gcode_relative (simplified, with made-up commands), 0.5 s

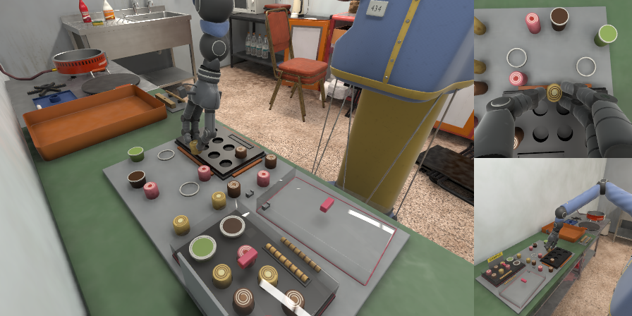R 781 -162 88, 33 1 -94, -1 -100 -1, 24, tips 0 -24 176, 15 23 178, -15 22 178. Camera 1048 423 490, -46 -66 -60, -81 59 -2

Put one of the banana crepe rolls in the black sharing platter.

G91 G1 X-33.1 Y-22.9 Z-5.4 A-0.5 B-0.1 C-1.6 S9.1
